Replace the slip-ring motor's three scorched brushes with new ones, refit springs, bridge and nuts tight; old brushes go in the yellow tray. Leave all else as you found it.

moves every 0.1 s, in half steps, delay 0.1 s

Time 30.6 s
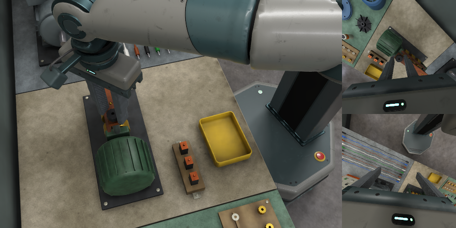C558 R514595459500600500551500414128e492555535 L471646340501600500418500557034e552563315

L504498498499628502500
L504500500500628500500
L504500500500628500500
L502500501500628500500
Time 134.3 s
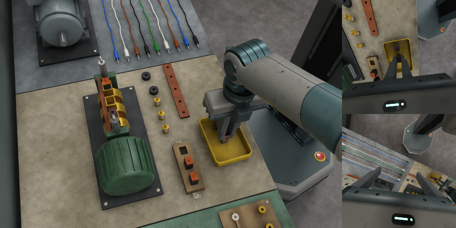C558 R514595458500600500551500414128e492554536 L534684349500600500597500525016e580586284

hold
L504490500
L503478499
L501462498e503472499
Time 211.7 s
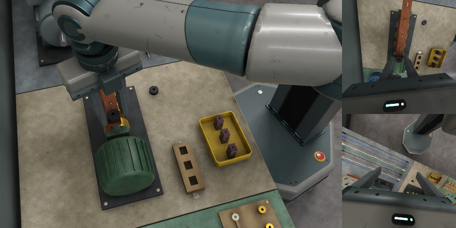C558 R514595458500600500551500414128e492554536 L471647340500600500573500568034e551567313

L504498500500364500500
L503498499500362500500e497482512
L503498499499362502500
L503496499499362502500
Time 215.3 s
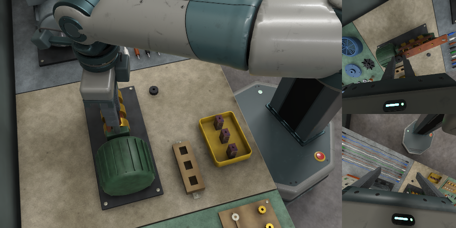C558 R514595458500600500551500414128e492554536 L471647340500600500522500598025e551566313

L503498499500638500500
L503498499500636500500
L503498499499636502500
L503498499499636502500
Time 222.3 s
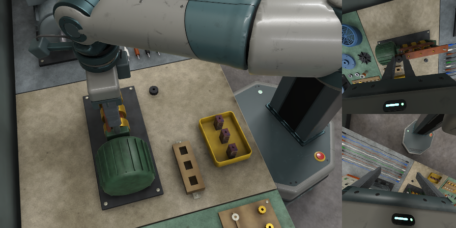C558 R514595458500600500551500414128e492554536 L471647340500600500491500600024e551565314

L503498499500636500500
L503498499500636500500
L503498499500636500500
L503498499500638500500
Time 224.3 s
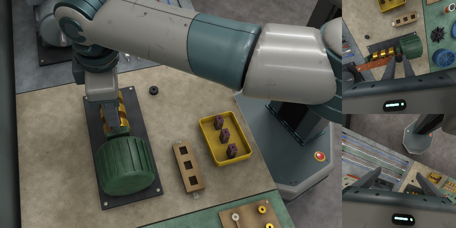C558 R514595458500600500551500414128e492554536 L471647340500600500513500401035e552574311

hold
L501498498500492500500
L503498499500456500500
L503498499500414500500e495490509
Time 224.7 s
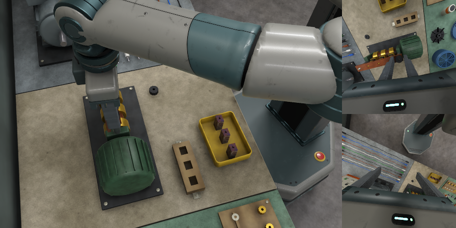C558 R514595458500600500551500414128e492554536 L471647340500600500516500401034e552574311

L503496499500386500500
L503496499500374500500
L503498499500372500500
L504498500500370500500
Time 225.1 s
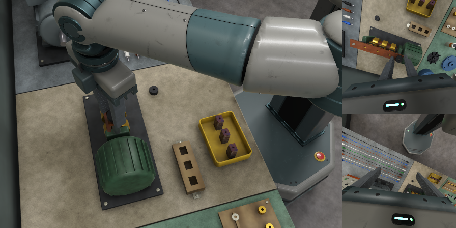C558 R514595459500600500551500414128e492554536 L471647340500600500574500432034e551572312

L503498499499370502500
L503498499499372502500
L503498499500372500500
L504498500500372500500e497488510
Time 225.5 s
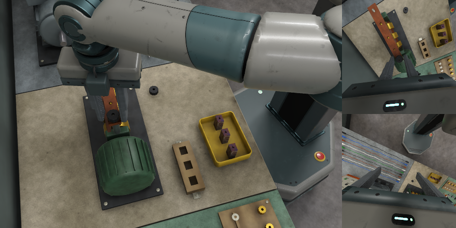C558 R514595458500600500551500414128e492554536 L471647340500600499600500504034e551571312

L504498500500370500500
L503498499499370502500
L503498499501370503500
L503496499501372503500
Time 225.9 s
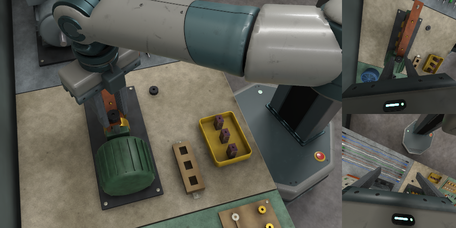C558 R514595459500600500551500414128e492554536 L471647340500600500560500580034e551568313

L505498499500372500500e497488510
L504498500500372500500
L503498499500370500500
L503496499500370500500
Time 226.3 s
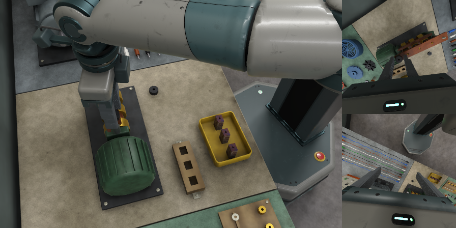C558 R514595458500600500551500414128e492554536 L471647340500600500496500600034e551566314

L504498498500370500500
L503498499500372500500e499480513
L503498499499372502500
L503496499499372502500
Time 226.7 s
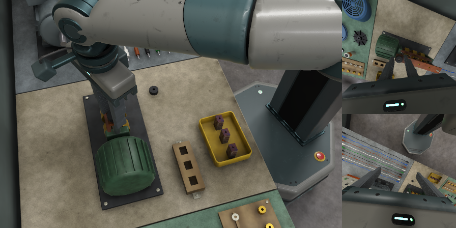C558 R514595458500600500551500414128e492554536 L471647340500600500420500561034e551561316

L504498500500370500500
L503498499500378500500
L503498499500414500500
L503498499500456500500
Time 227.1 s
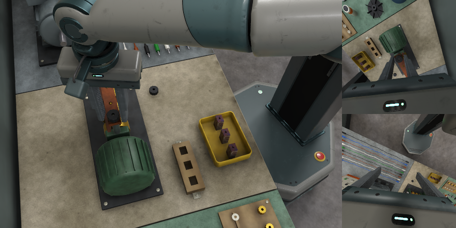C558 R514595459500600500551500414128e492554536 L471647340500600500400500494034e551558318

hold
L503498499500498500465
hold
hold
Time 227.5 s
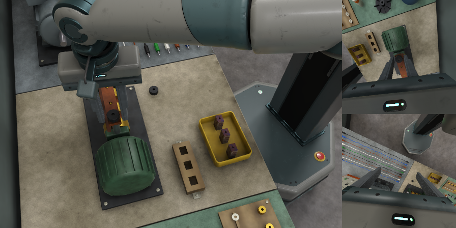C558 R514595458500600500551500414128e492554536 L471647340501600500401501488025e551558318

L503498499
L503498499501508503500
L503498499501546503500
L503498499500590500500
L503498499500620500500
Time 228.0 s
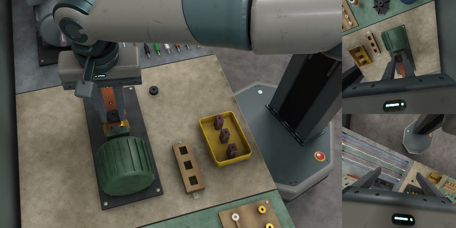C558 R514595458500600500551500414128e492554536 L471647340501600500400501503024e551559317

L503498499502632501500
L503498499500634500500
L503498499500636500500
L503498499500636500500
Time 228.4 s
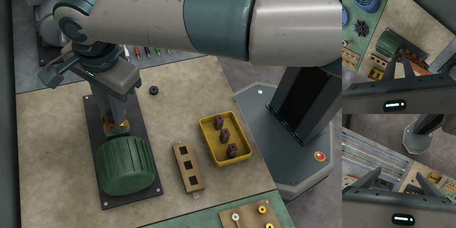C558 R514595459500600500551500414128e492554536 L471647340500600500425500566024e551562315

L503498499500636500500e497520498
L503498499500636500500
L503498499500636500500
L503498499500636500500
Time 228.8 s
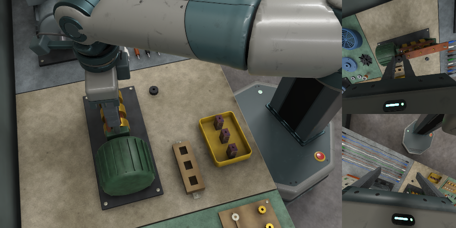C558 R514595458500600500551500414128e492554536 L471647340500600500497500600024e551565314

L503498499500636500500
L503498499500636500500
L503498499500636500500
L503498499500636500500e493514503
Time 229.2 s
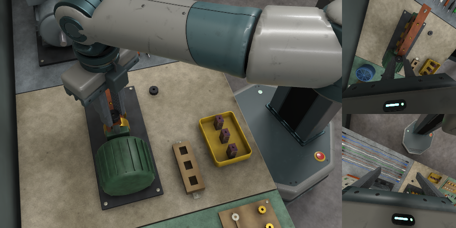C558 R514595458500600500551500414128e492554536 L471647340500600500578500562024e552569312

L503498499500634500500
L503498499500618500500
L503498499500598500500
L503498499500584500500
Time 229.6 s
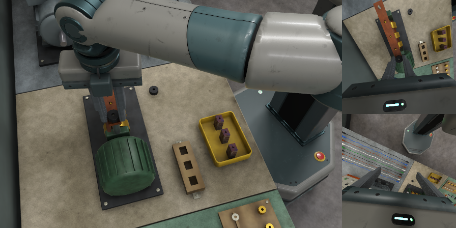C558 R514595458500600500551500414128e492554536 L471647340500600500600500491024e552571312

L503498499500578500500
L503498499500578500500
L503498499500580500500
L504498500500580500500
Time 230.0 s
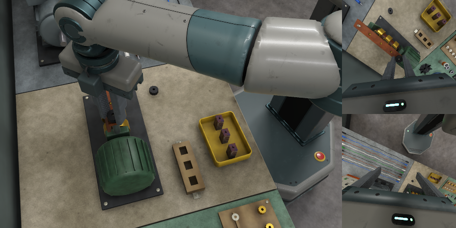C558 R514595458500600500551500414128e492554536 L471647340500600500585500447025e552573312

L504498500500580500500
L504498500499580502500
L503498499499580502500
L503498499500578500500
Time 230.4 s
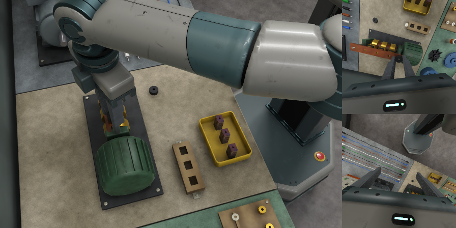C558 R514595459500600500551500414128e492554536 L471647340500600500556500417025e552574311

L503498499500574500500
L503498499500552500500
hold
L504498500500512500500
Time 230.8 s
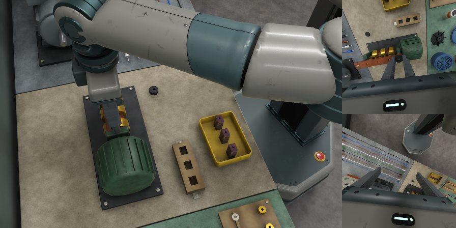C558 R514595459500600500551500414128e492554536 L471647340500600500518500402025e552575311

hold
hold
L504498500500502500515
hold
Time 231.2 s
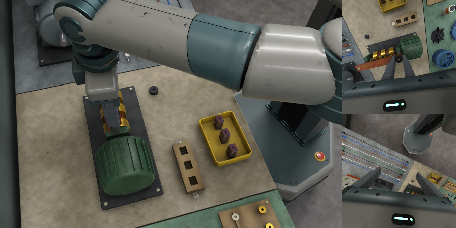C558 R514595458500600500551500414128e492554536 L471647340500600500514500401024e552575311

hold
hold
L503496499
L503484499e495486509
L503470502500498500500e498482508
